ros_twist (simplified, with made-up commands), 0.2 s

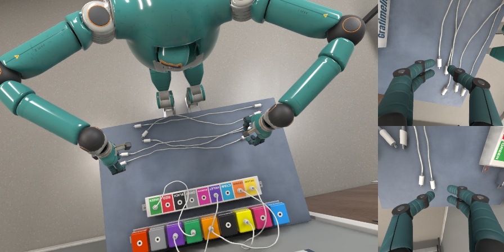R 475 -295 110, 18 2 -98, 97 16 18, 24, tips 0 -21 145, 12 20 147, -12 20 146. L 456 220 106, -3 -17 -99, -97 -24 7, 24, tips 0 21 145, 12 -20 147, -12 -20 146. Base. Camera 618 -48 992, -26 5 -97, 18 98 0

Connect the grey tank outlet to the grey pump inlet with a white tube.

right_twist: {linear: {x: -0.029, y: -0.015, z: -0.108}, angular: {x: -0.15, y: 0.51, z: 0.33}}
right_gripper: {position: 0.024}
right_thumb: {thumb_x: 0.000, thumb_y: 0.000, thumb_z: 0.000}
right_index: {index_x: 0.000, index_y: 0.000, index_z: 0.000}
right_middle: {middle_x: 0.000, middle_y: 0.000, middle_z: 0.000}
left_twist: {linear: {x: -0.013, y: 0.012, z: -0.104}, angular: {x: 0.47, y: 0.01, z: -0.18}}
left_gripper: {position: 0.024}
left_thumb: {thumb_x: 0.000, thumb_y: 0.000, thumb_z: 0.000}
left_index: {index_x: 0.000, index_y: 0.000, index_z: 0.000}
left_middle: {middle_x: 0.000, middle_y: 0.000, middle_z: 0.000}
cmd_vel: {linear: {x: 0.000, y: 0.000}, angular: {z: 0.00}}
